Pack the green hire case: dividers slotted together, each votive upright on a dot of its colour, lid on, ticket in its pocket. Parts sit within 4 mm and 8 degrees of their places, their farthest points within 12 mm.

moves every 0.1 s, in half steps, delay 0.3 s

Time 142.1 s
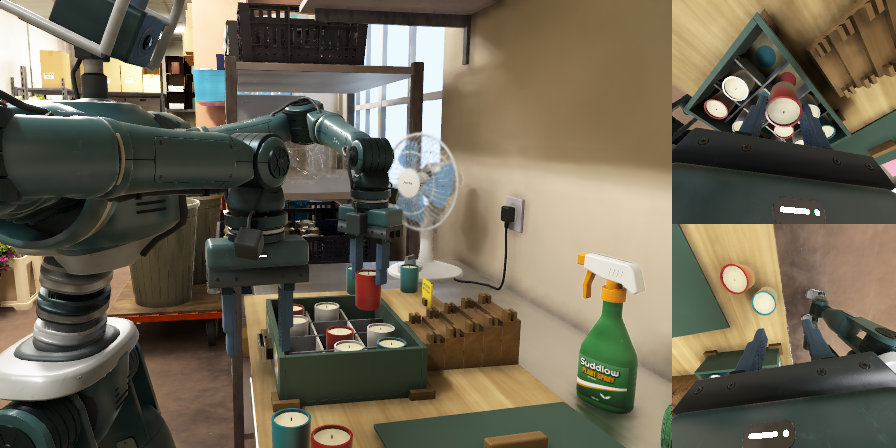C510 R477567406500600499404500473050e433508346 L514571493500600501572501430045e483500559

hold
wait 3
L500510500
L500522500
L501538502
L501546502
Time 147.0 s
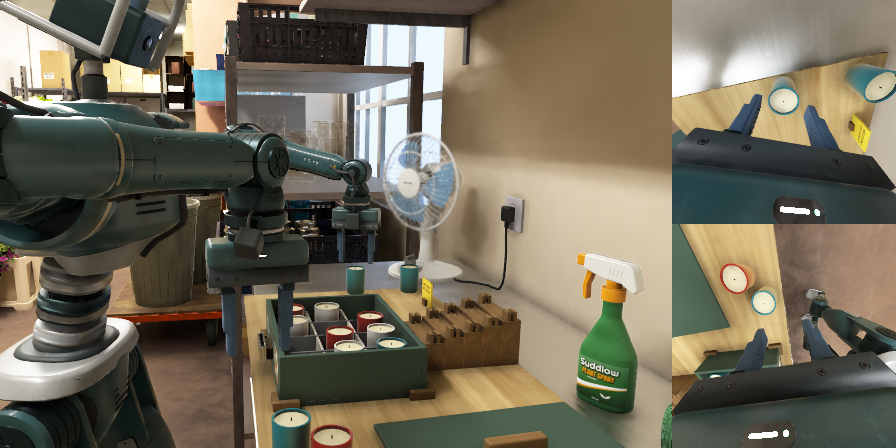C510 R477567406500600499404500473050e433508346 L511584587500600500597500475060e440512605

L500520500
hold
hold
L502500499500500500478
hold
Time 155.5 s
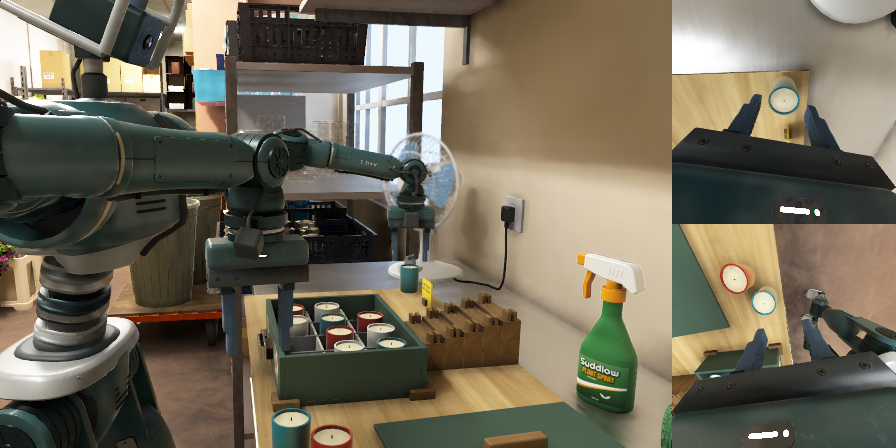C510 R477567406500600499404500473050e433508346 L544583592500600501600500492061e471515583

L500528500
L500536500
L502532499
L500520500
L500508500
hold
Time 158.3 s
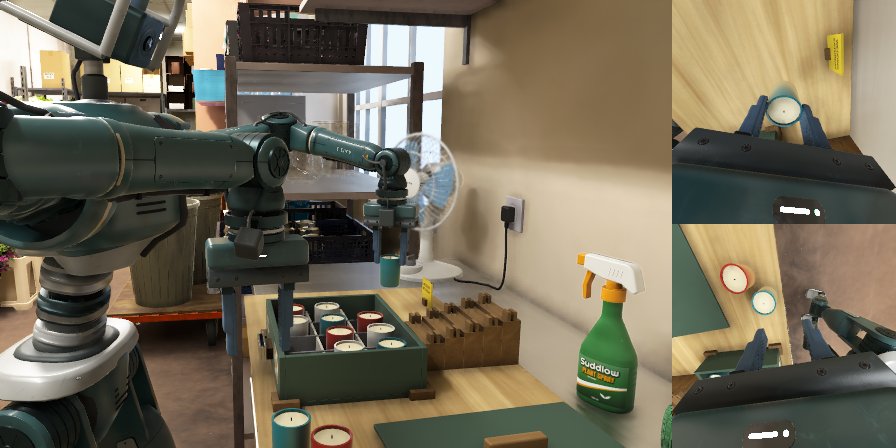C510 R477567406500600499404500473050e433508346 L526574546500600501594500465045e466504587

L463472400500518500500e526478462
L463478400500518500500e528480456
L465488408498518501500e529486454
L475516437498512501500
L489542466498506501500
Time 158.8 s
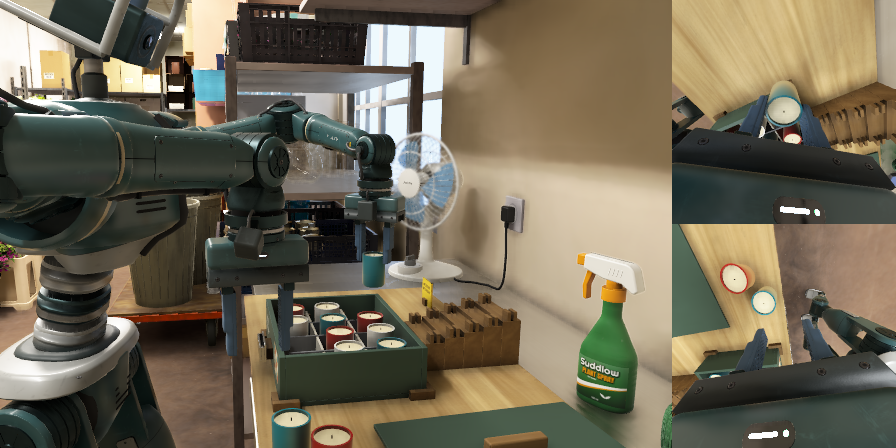C510 R477567406500600499404500473050e433508346 L517568522500600501587500451045e471499580

L496548486
L498534496500500500500
L500518500
hold
hold
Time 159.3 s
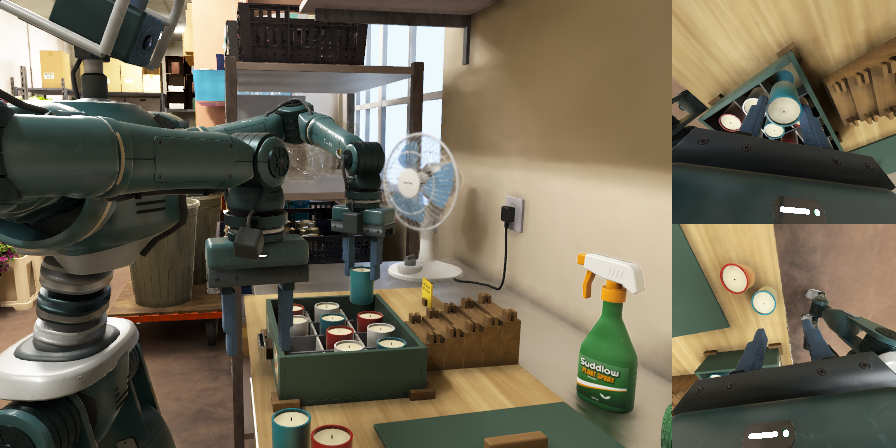C510 R477567406500600499404500473050e433508346 L511574508499600500582500443045e477500572

hold
hold
L500508500
L500522500
L500538500
L501544502
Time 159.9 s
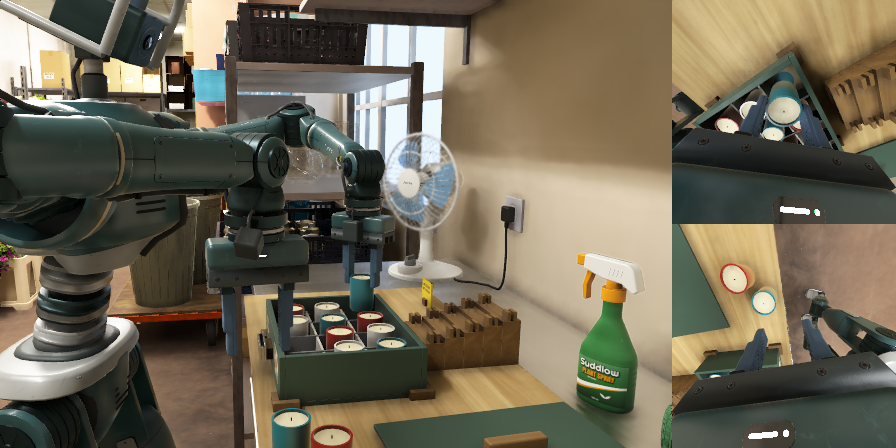C510 R477567406500600499404500473050e433508346 L511576508500600500582500443045e477501572

L500544500
L500536500
L500526500
L500516500500500500510
L500508500500500500505
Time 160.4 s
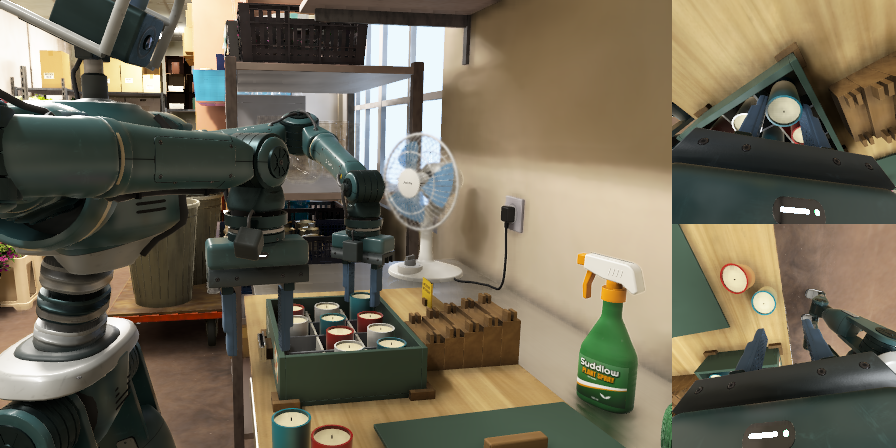C510 R477567406500600499404500473050e433508346 L511586508499600500582501443045e478505571

hold
hold
R502500499500500500510 L498498501
R509500496 L498488501
R519502489500498500500 L500472500
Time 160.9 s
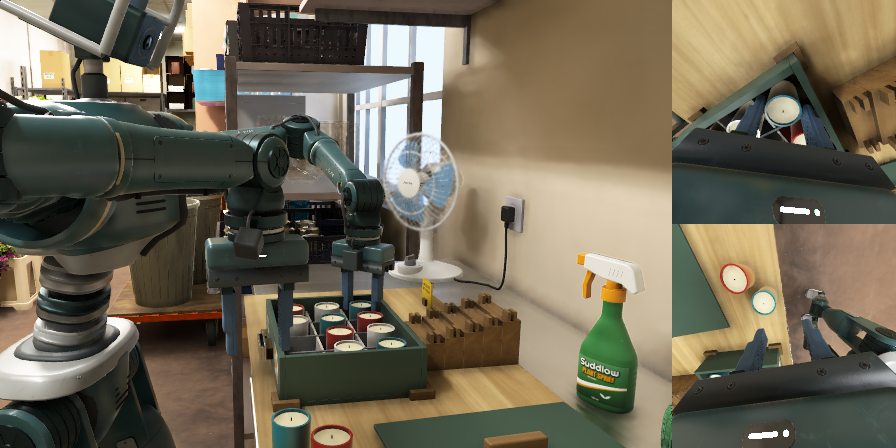C510 R477567406500600499404500473050e433508346 L511589508500600500582500443050e479507570

R538516478500496500500 L501452502e493472503
R556532468500494500500 L506442508500496500469
R568544462500492500500e521502508 L526456537500486500500
R572548460500492500500e524500509 L544480568500474500500
R564542466500492500500 L555498587500468500500
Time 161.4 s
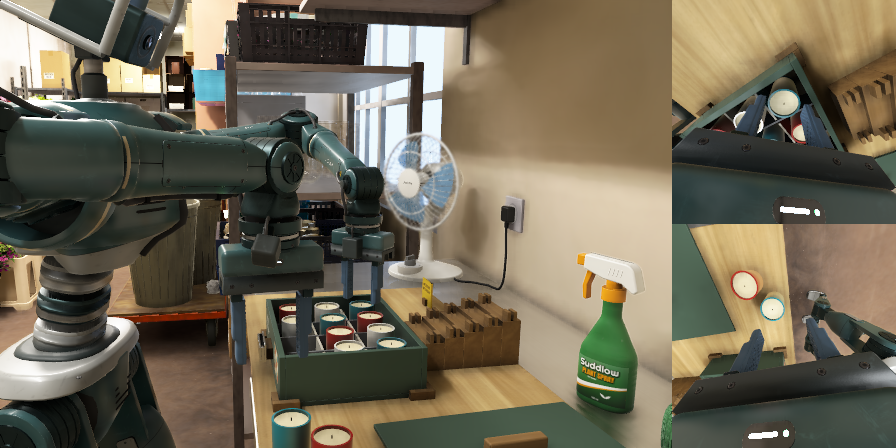C510 R485570401500600499405500470060e435509346 L511580509500600500583500444046e477503572

R547536474 L558504588500466500500
R526532484499498498500 L558508588500466500500
R510526493 L558508588500466500500
R502514499 L558508588502466499500
L558508588502466499500e504506498
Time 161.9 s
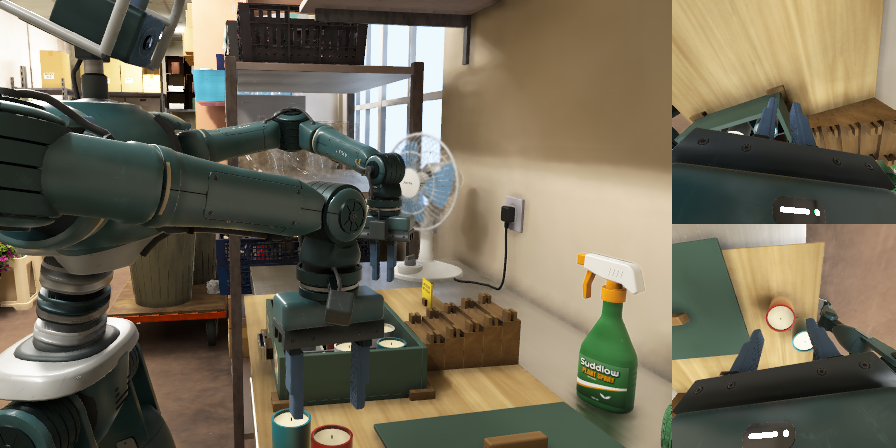C510 R498581393499600499406499465060e441510348 L526578529500600500595500469019e473504579

R500500500 L558508588500466500500
L559508585500468500500
L555508581500470500500
L549508572502472499500
L538508559502476499500
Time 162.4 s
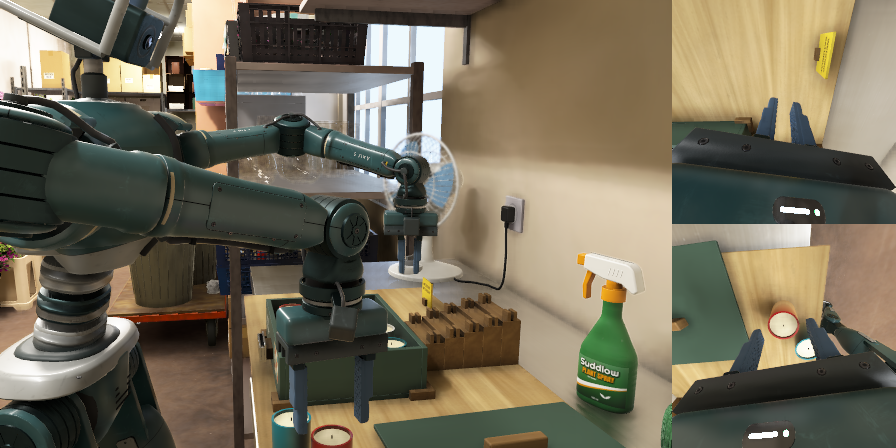C510 R498583393500600499406500465060e441510349 L540580550499600500600501497019e473507580

L529512544501482497500
L518518525501490497500
L508520507
L502514499
L500504500
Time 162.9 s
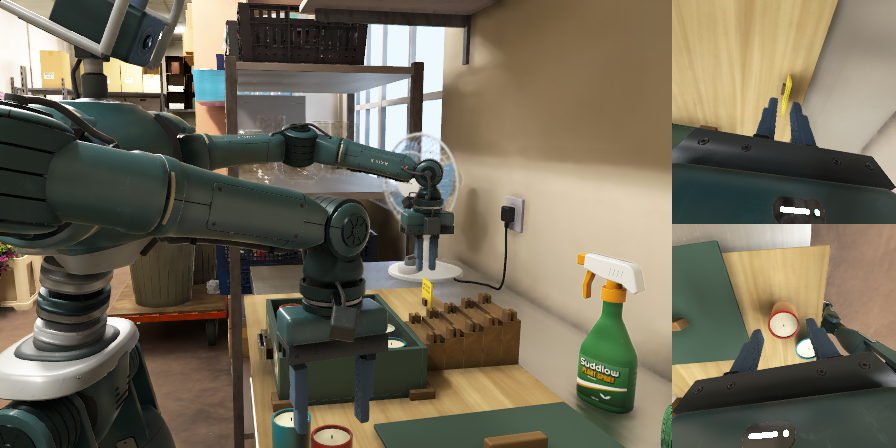C510 R499583393500600499406500465060e441510349 L551583566500600501598500518019e478513574

hold
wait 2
R500514500
R500528500
R500536500
R500532500
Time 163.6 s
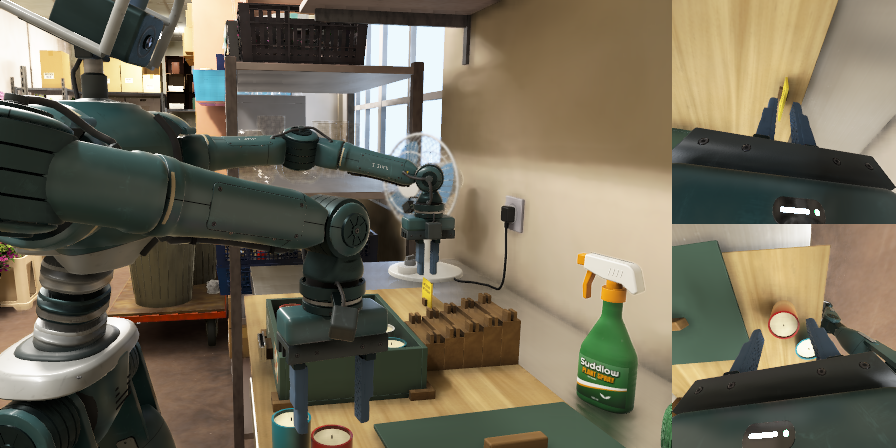C510 R499583393500600499406500465060e441510349 L551585566500600501598500518019e478514574

R500520500
hold
hold
R500500500502500499478
hold
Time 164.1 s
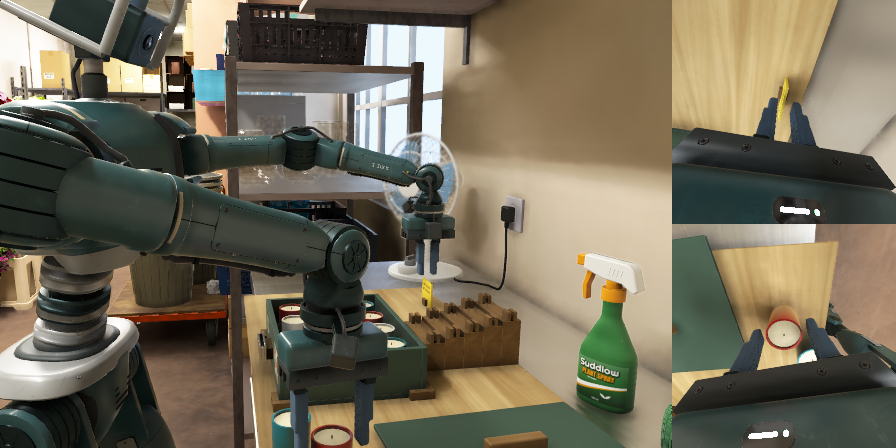C510 R499590393500600499406500465060e443512349 L551585566500600501598500518019e478514574

hold
hold
hold
hold
R500498500
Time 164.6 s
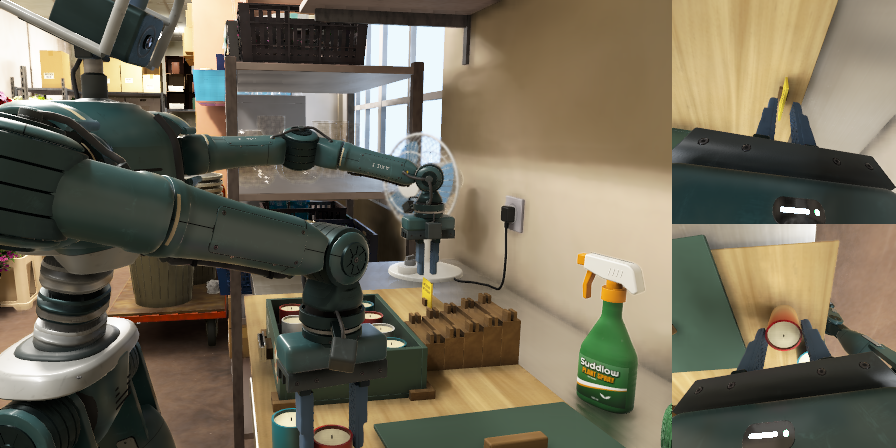C510 R499590393500600500406500465045e442513349 L551585566500600501598500518019e478514574

R500486500500500500504
R500470500
R500450500
R499432503498498501500
R499416512498496501500
R495414528500492500500e506468508
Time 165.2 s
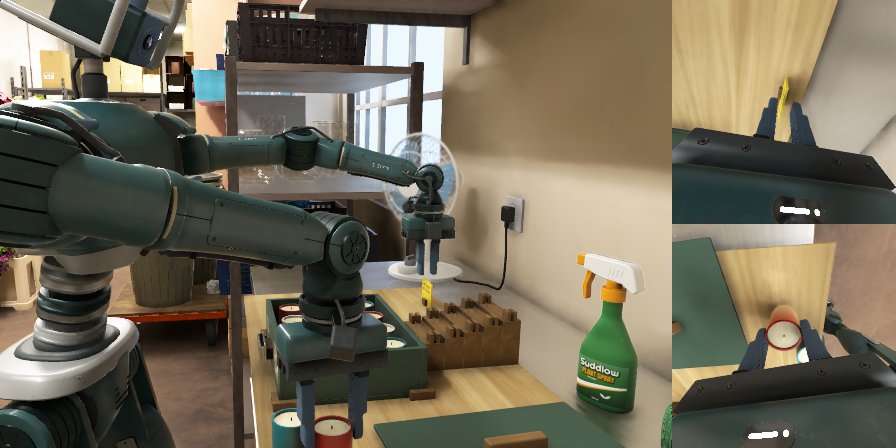C510 R498586393500600499406500465045e441512349 L551585566500600501598500518019e478514574

R489436558500482500500
R483464587500474500500
R480484601501470502500
R479492604501468502500
R478492605500468500500e564476552
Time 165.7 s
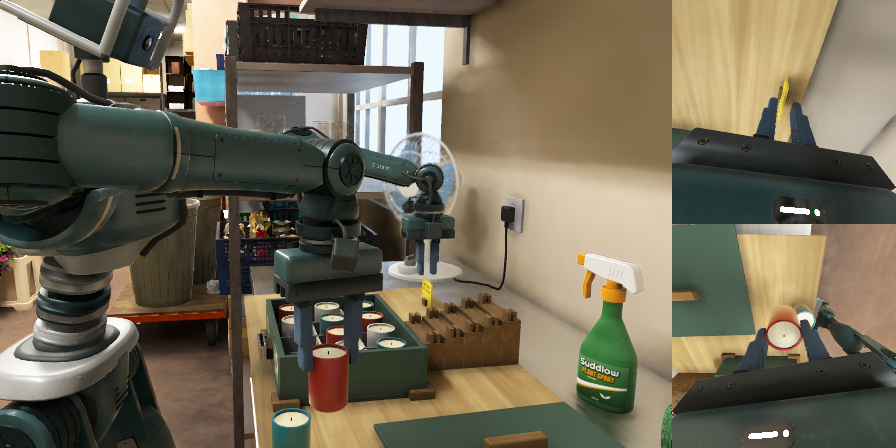C510 R497567405501600499411500454045e445505351 L551585566500600501598500518019e478514574

R478492605500468500500e562470558
R479490604502468499500
R481492603503470501500
R481500599500470500500
R484512589500472500500
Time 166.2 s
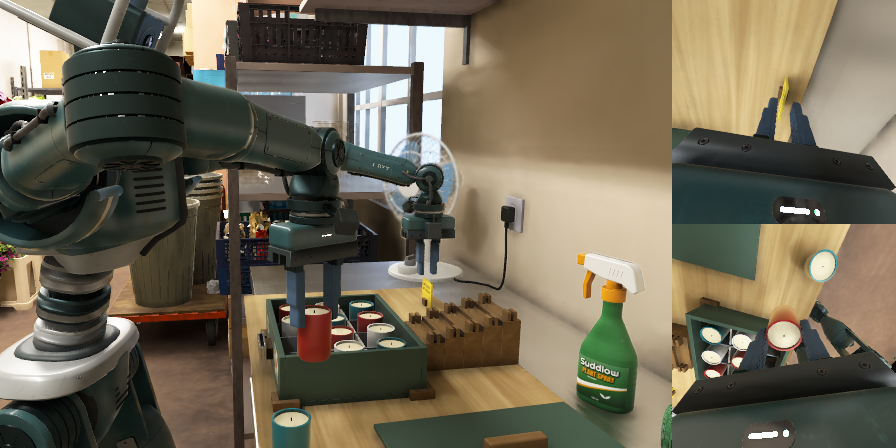C510 R492565430500600499426500432045e458499362 L551585566500600501598500518019e478514574

R489530562502482499500
R496546530502492499500e522514529
R499544507
R500530500
R500516500
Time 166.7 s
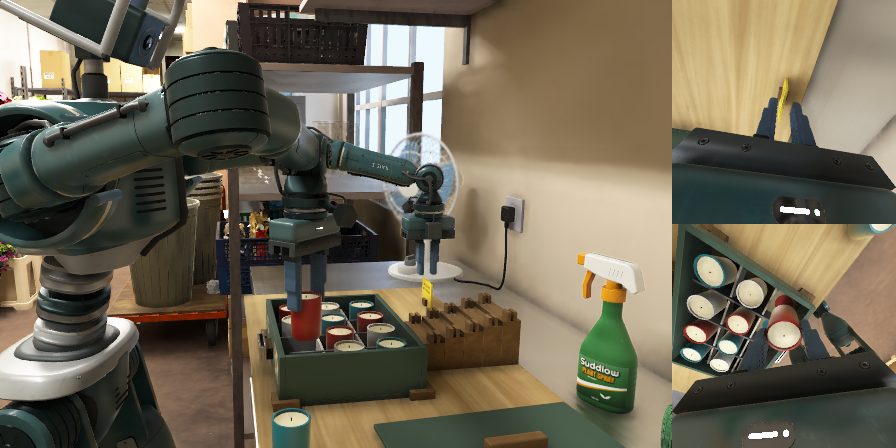C510 R489569452501600499443500418045e472498379 L551585566500600501598500518019e478514574

hold
hold
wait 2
R500510500
R500522500
R500536500
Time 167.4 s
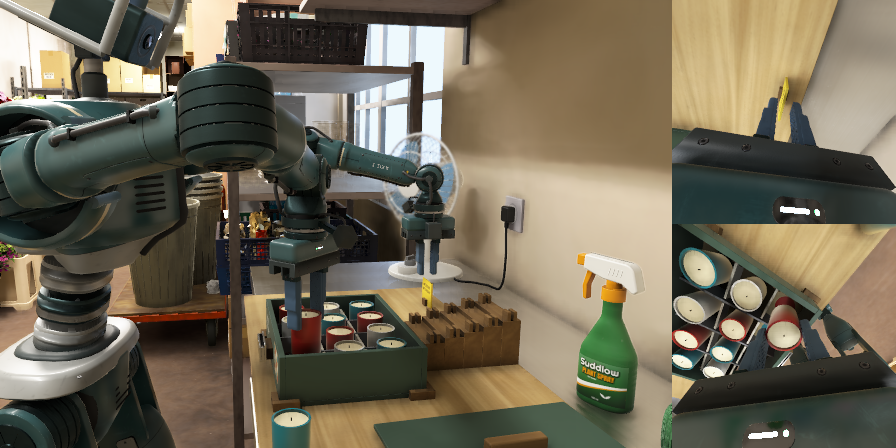C510 R489575452501600500443500418045e474501381 L551585566500600501598500518019e478514574

R498544501
R500544500
R500538500
R500526500
R500518500500500500510
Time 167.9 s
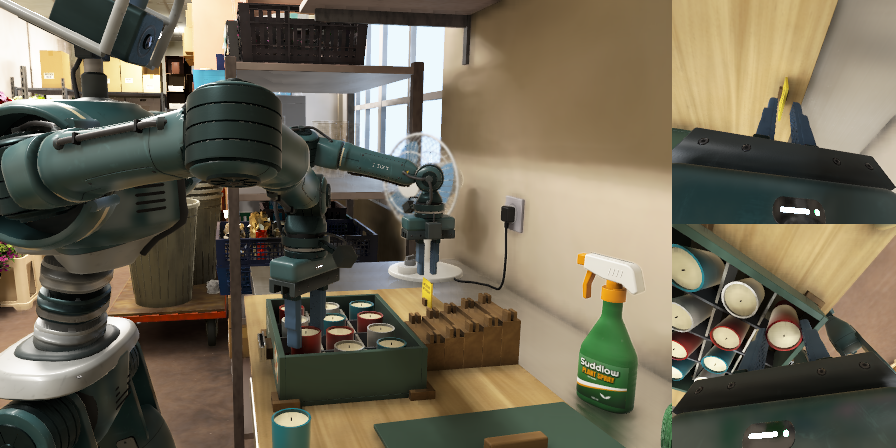C510 R489583452501600500444500417045e475505382 L551585566500600501598500518019e478514574

R500508500500500500505
hold
hold
R500498500
R500486500
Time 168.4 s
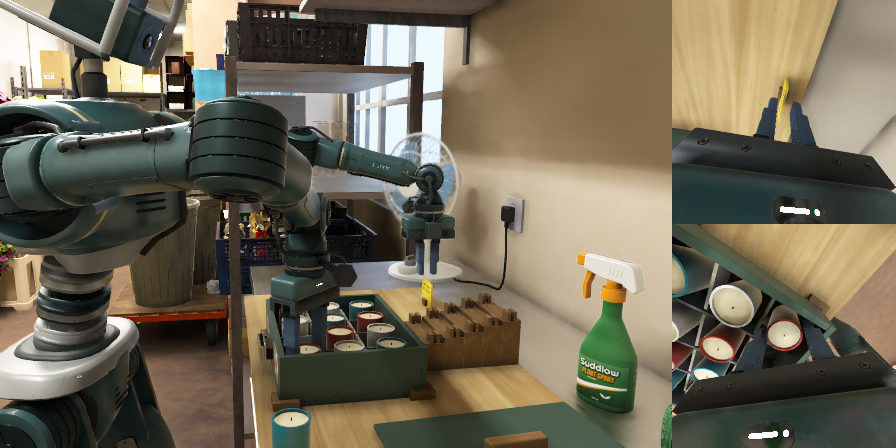C510 R489588452501600500443500418050e477508382 L551585566500600501598500518019e478514574

R499472498
R498452496
R499442487500500500511
R499456454e468474460
R499480417e449490427
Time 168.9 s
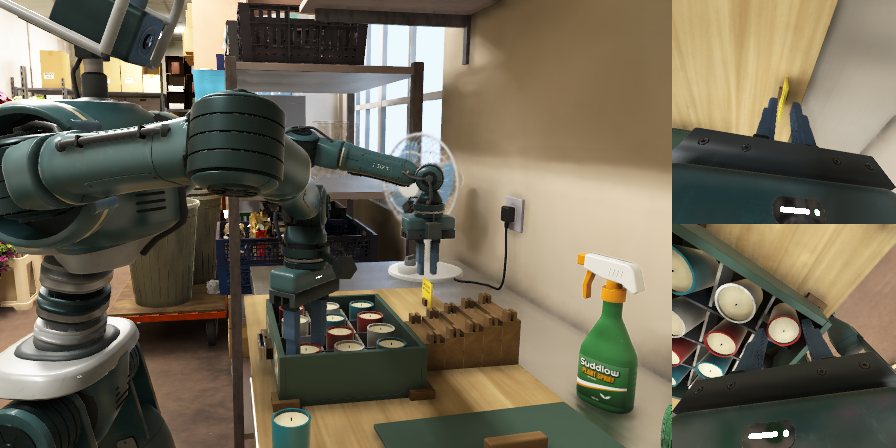C510 R489584452501600500443500418050e476507382 L551585566500600501598500518019e478514574

R499498397e436506413
R497506393e429512416
R498510395e422512421
R498508395
R501506401
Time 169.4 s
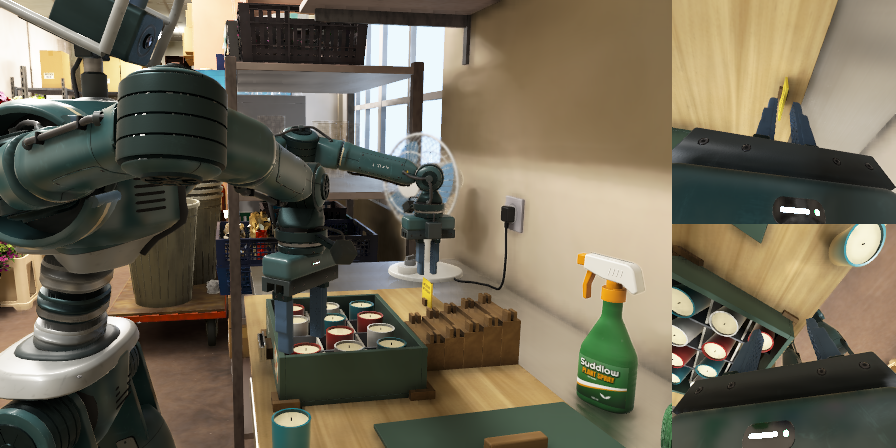C510 R488577431501600500443501418061e461504363 L551585566500600501598500518019e478514574

R500508410
R499510426
R497514446
R499518470
R499520489
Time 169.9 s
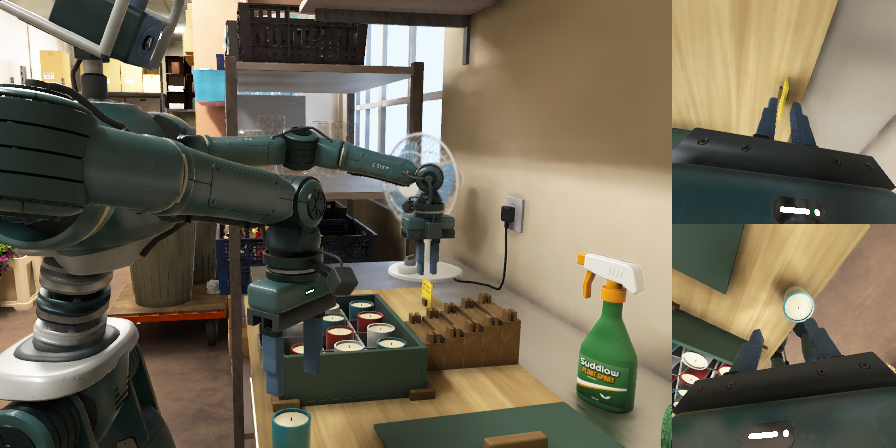C510 R487579408501600500443500418061e444508351 L551585566500600501598500518019e478514574

R502512499
R501504502
hold
hold
hold
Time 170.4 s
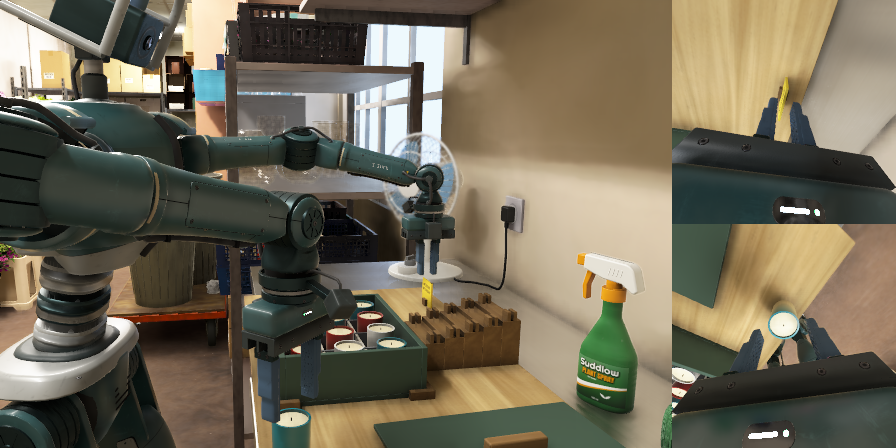C510 R487583403500600499443500418061e439511348 L551585566500600501598500518019e478514574

R500514500
R500528500
R500536500
R500532500
R500520500
hold
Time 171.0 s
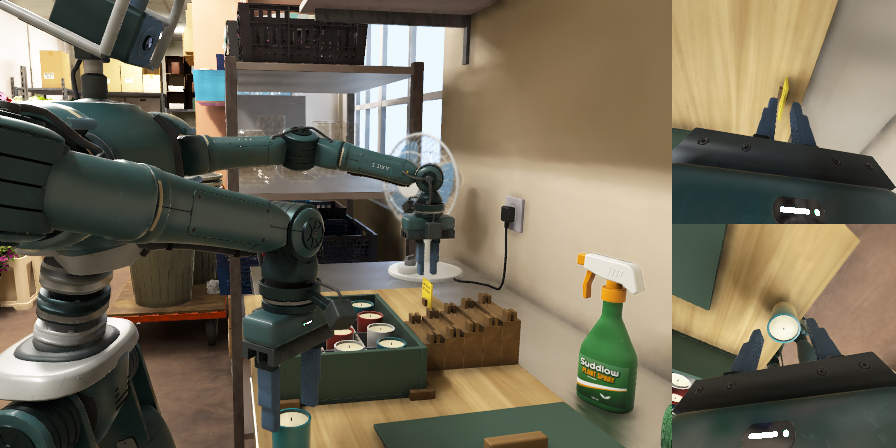C510 R487586403500600499443500418061e440512348 L551585566500600501598500518019e478514574

hold
R500500500500500500478
hold
hold
hold
hold
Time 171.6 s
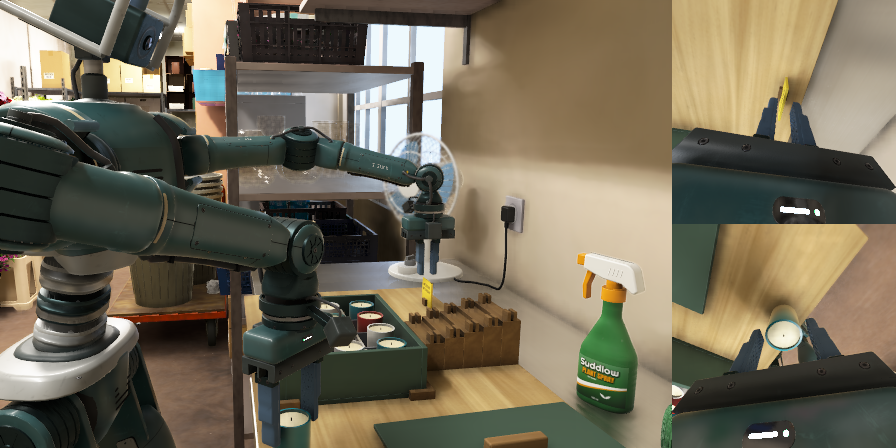C510 R487590403500600499443500418060e441513348 L551585566500600501598500518019e478514574

hold
R500498500500500500492
R500484500e497488499
R501466502
R499446512500498500500
R499432527
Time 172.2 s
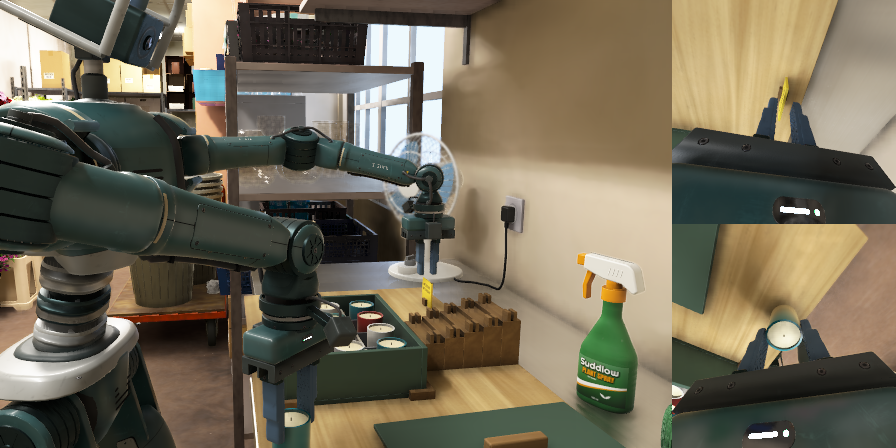C510 R487589403500600499443500418045e440512348 L551585566500600501598500518019e478514574

R498428554500496500500
R496434579500494500500
R497452598500492500500e573460554
R494466608500492500500e579456567
R494478613501492502500
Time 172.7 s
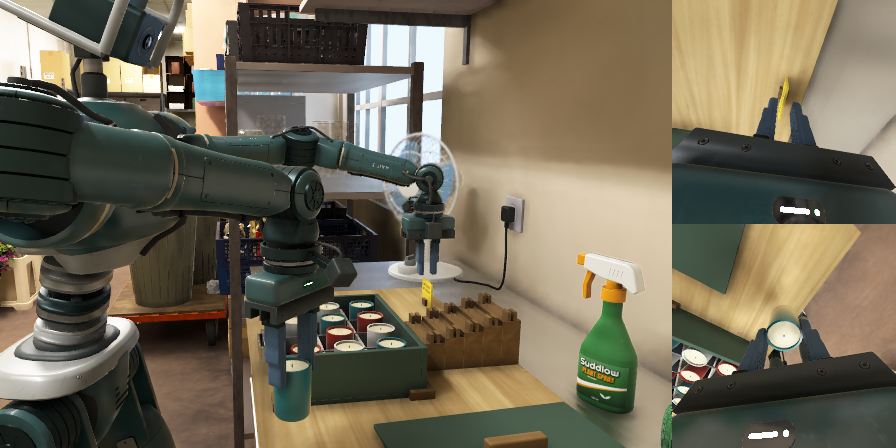C510 R487574411500600499445500416045e443508350 L551585566500600501598500518019e478514574

R494482613501490502500
R494486613500490500500
R494488613502492499500e564478596
R496496612502492499500e557484599
R495506605502492499500e549494598
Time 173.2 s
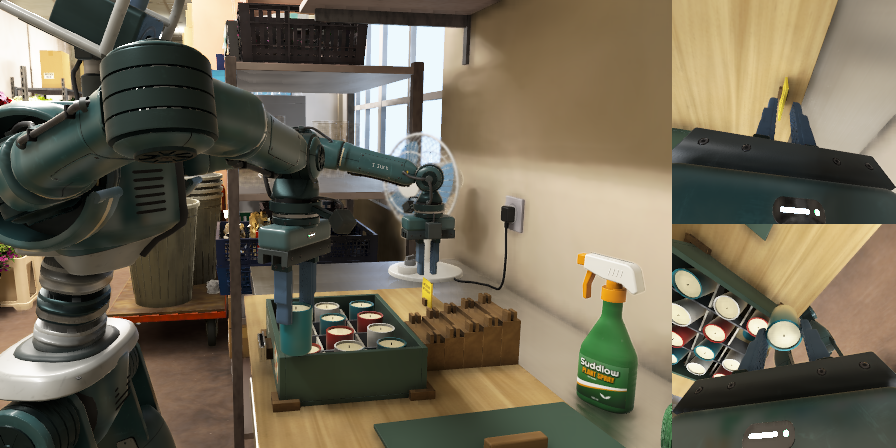C510 R486566443500600499453499412045e467497372 L551585566500600501598500518019e478514574

R496524583500494500500e539508581
R500536557502496499500e527518558
R500540529e515520528
R500532509
R501518502500500500500
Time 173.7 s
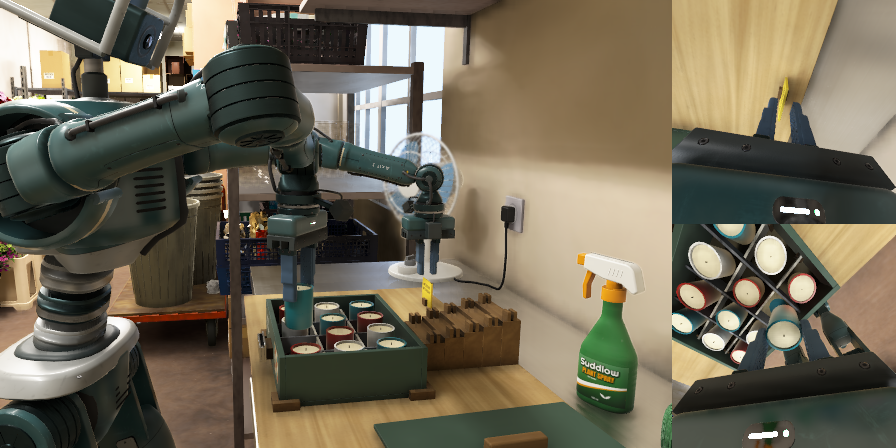C510 R486570467500600499458500409045e479497395 L551585566500600501598500518019e478514574

hold
hold
R499498498
hold
hold
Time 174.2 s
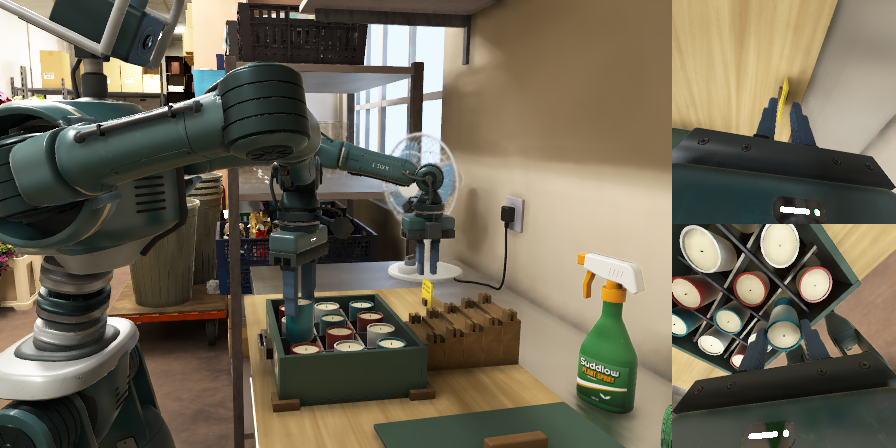C510 R486575468501600500459500409045e481499397 L551585566500600501598500518019e478514574

hold
R500510500
R500522500
R498536501
R498544501
R500544500
R500536500
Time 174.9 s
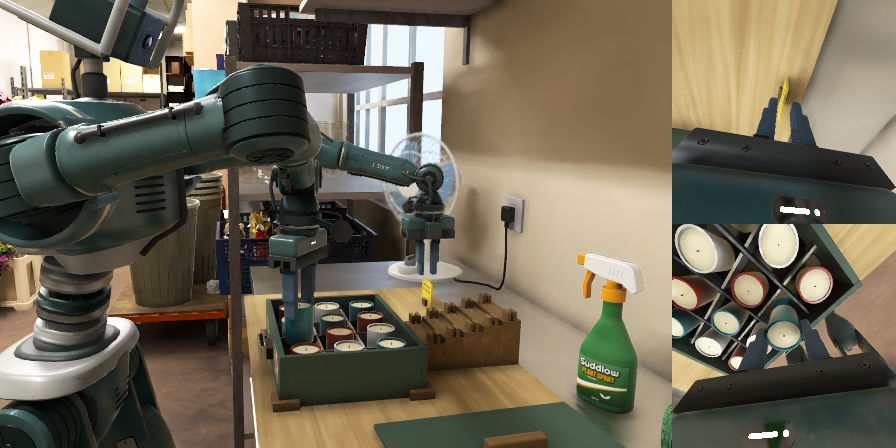C510 R486578468501600500459500409045e481501397 L551585566500600501598500518019e478514574

R500526500
R500518500500500500510
R500510500500500500505
hold
hold
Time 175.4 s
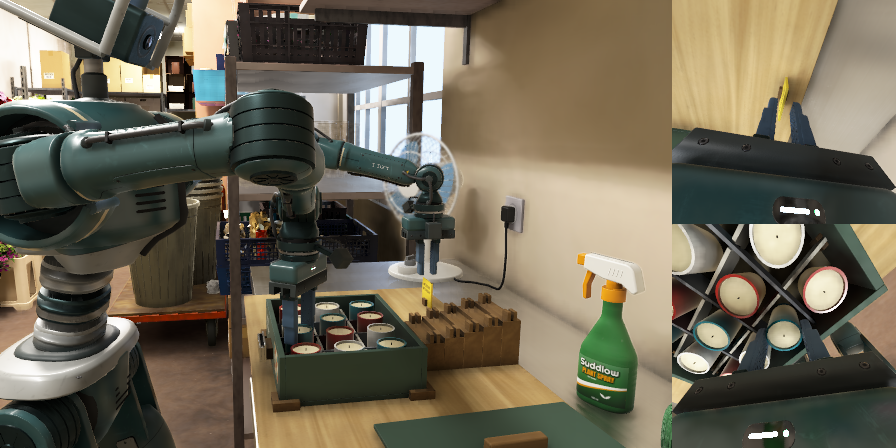C510 R486587468501600500459500409045e483506398 L551585566500600501598500518019e478514574

R500496500
R500484500
R501468497
R507454492500508500500
R517448484500518500495
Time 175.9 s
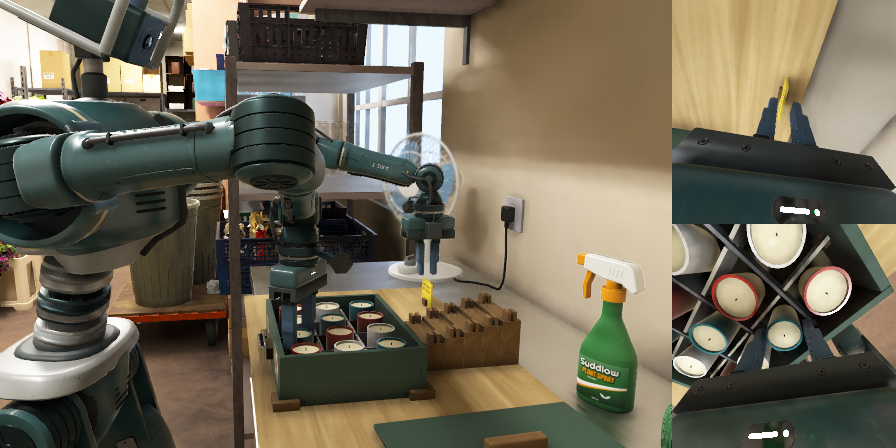C510 R485588468501600500459500409050e483507398 L551585566500600501598500518019e478514574

R526462475500528500500
R534480469500536500500e488484473
R538496467500540500500
R540502466500540500500
R540506466500540500500
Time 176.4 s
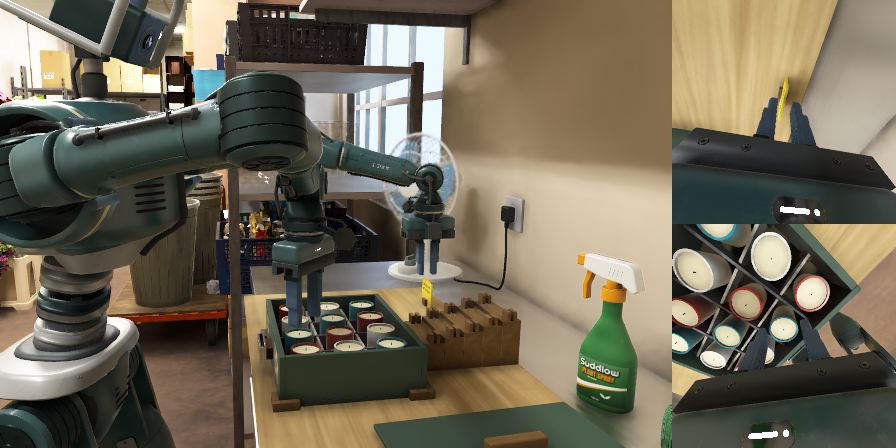C510 R489577464501600500445500416045e480501392 L551585566500600501598500518019e478514574

R540506466500540500500
R537506465500538500500
R539506465500538500500
R540506466500540500500
R540506466500540500500
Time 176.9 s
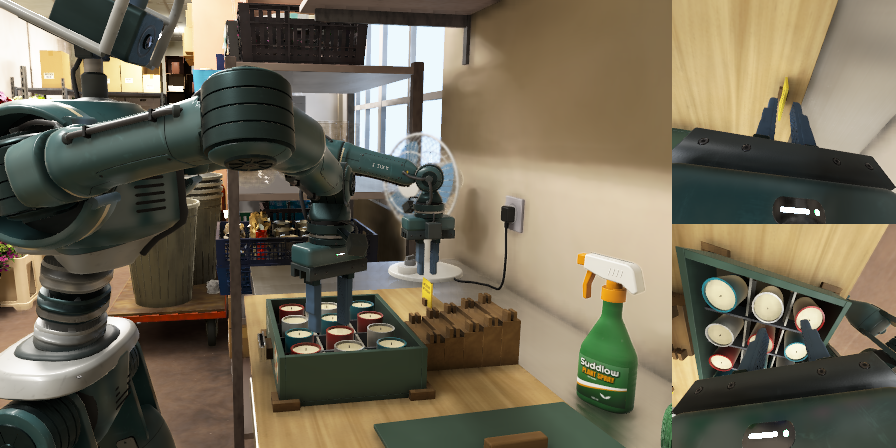C510 R500578455500600500419500442045e477501386 L551585566500600501598500518019e478514574

R538506467500540500500
R538506467500540500500
R540506466500540500500e495496494
R540506466499538498500e495496494
R540504466499538498500
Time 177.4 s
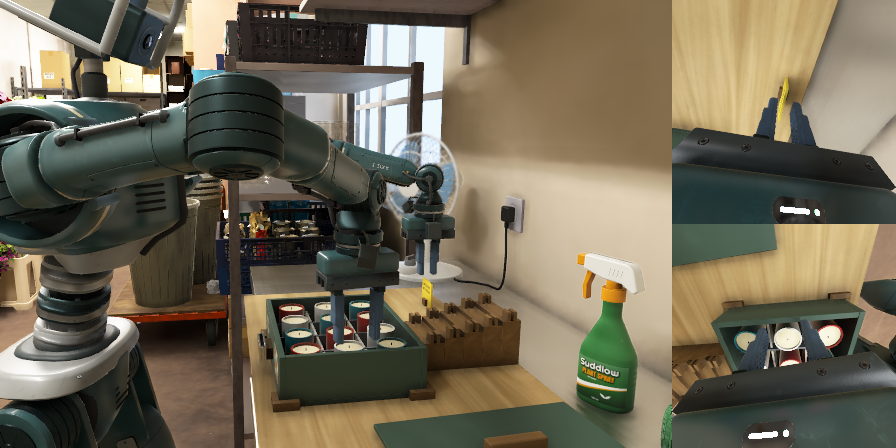C510 R509580446500600500403500474045e475503382 L551585566500600501598500518019e478514574

R538506467500540500500
R540508466500540500500
R540506466500538500500
R539506465500538500500
R539506465500540500500
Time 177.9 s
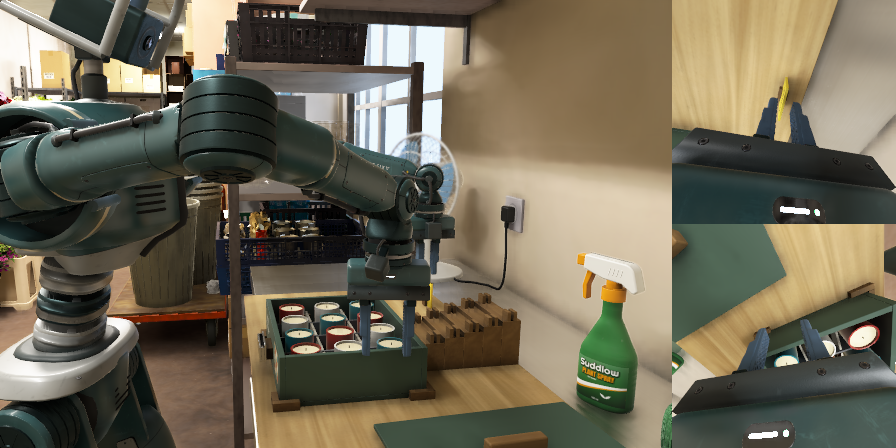C510 R518581437500600500400500507045e475504381 L551585566500600501598500518019e478514574

R538506467499540498500
R538506467499540498500
R540506466500540500500
R540506466500540500500
R540506466500538500500
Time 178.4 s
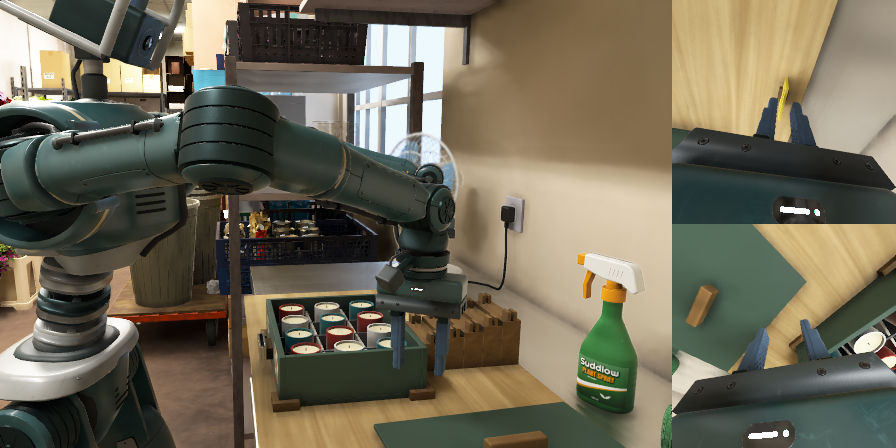C510 R529583427500600500411500545045e475506380 L551585566500600501598500518019e478514574

R540506466500538500500
R540506466500540500500
R540506466497540499500
R540506466497540499500
R538506467500538500500
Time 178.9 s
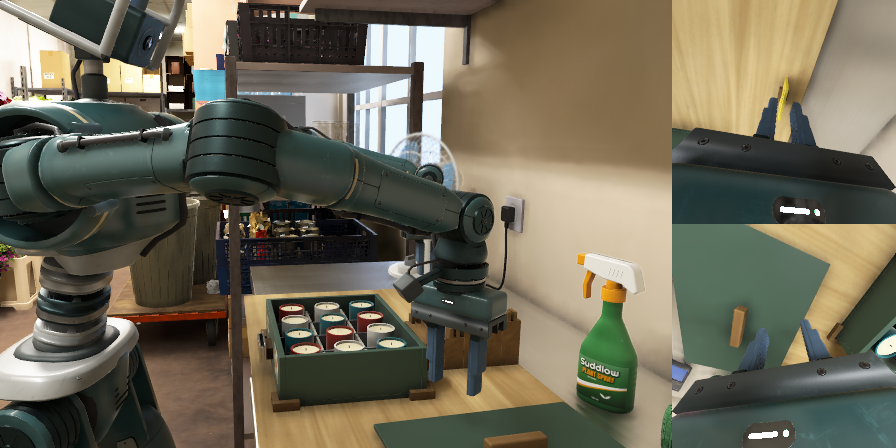C510 R539584419500600500430500571045e476509382 L551585566500600501598500518019e478514574

R536506468500538500500
R534506469499534498500
R530508473499528498500
R521510479500522500500
R513516490500514500500
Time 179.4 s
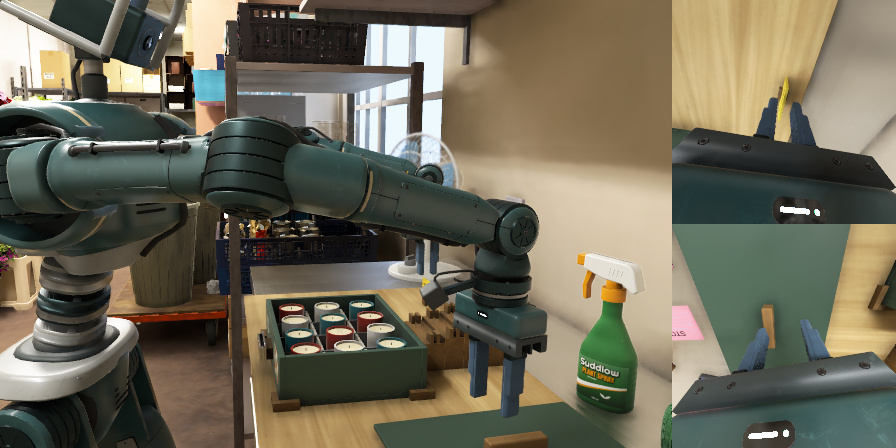C510 R549586409499600499463500593045e480514388 L551585566500600501598500518019e478514574

R507520497
R502514499
hold
hold
hold
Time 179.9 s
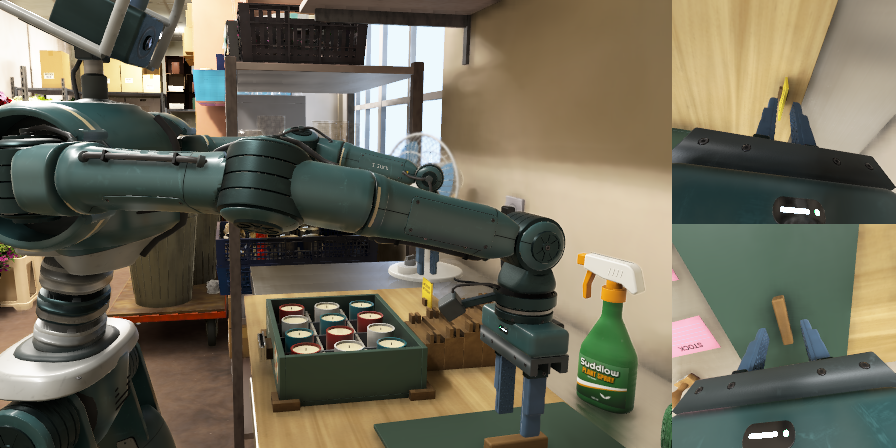C510 R553589405499600499476500597045e481518392 L551585566500600501598500518019e478514574

hold
R500508500
R500518500
R500530500
R502532499
R500530500
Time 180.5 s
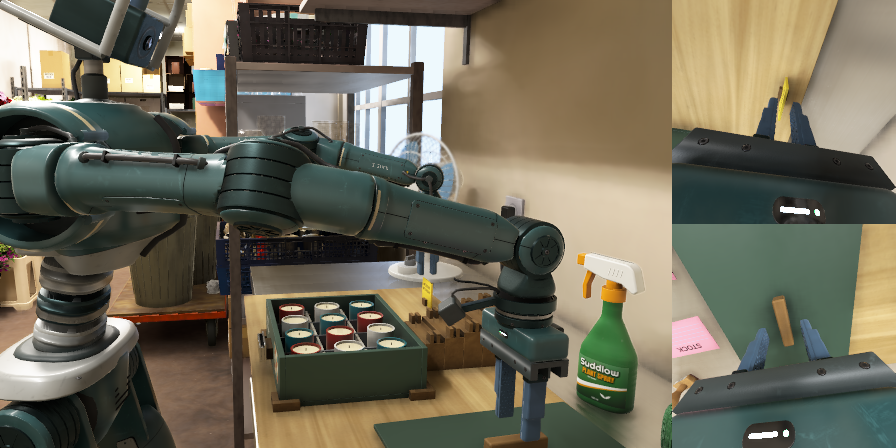C510 R553591405500600499476501597045e481518392 L551585566500600501598500518019e478514574

R500522500
R500512500
hold
hold
R500500500500502500463
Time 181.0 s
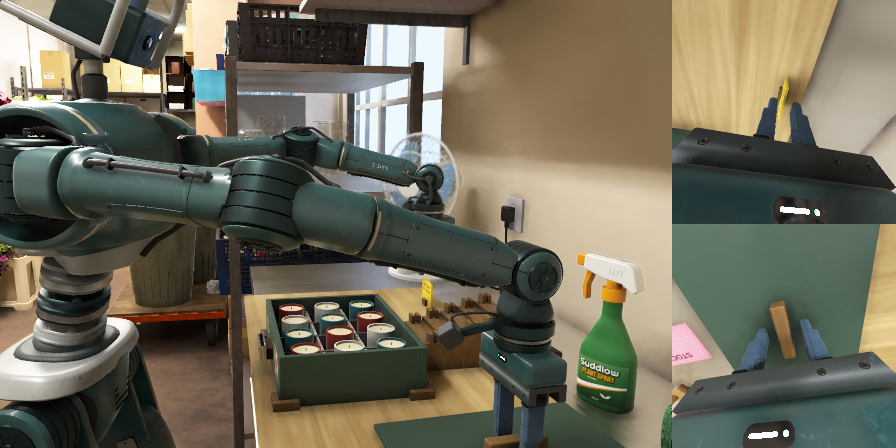C510 R553598405500600499476501597045e482523393 L551585566500600501598500518019e478514574

hold
hold
hold
hold
hold
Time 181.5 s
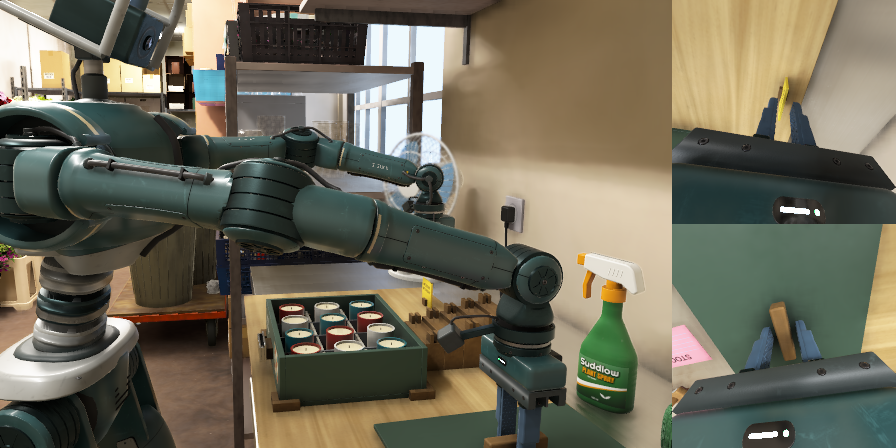C510 R553598405500600499477501597029e482523394 L551585566500600501598500518019e478514574

R500498500
R500486500
R500468500
R497442503500496500500
R490422511500492500500e493446481
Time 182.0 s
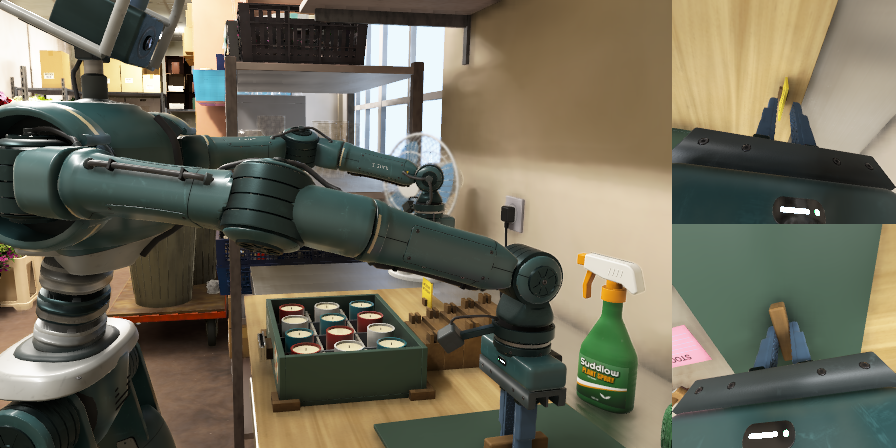C510 R553598405500600499477500597017e482523393 L551585566500600501598500518019e478514574

R482412528500484500500e487438477
R469416543500476500500e487438477
R459440559502468499500
R453464561500464500500
R450482565500462500500
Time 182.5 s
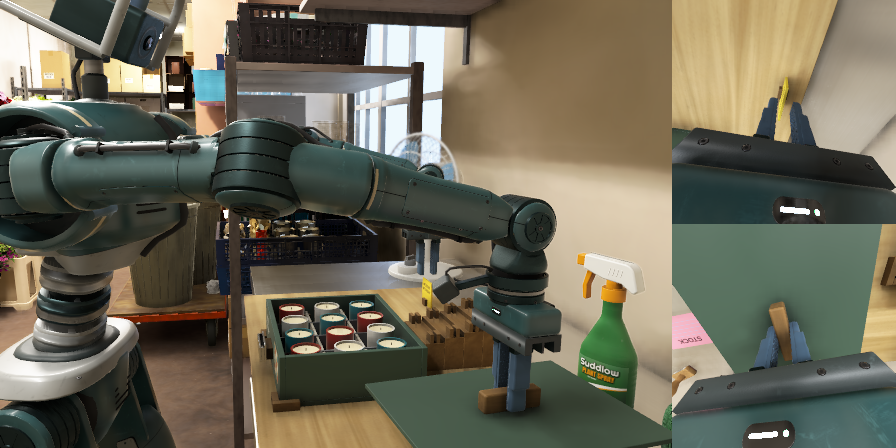C510 R550580411500600499466501594017e480510388 L551585566500600501598500518019e478514574

R452490564500462500500
R450494565501462502500
R450494565501462502500
R452492564500462500500
R452492564500462500500
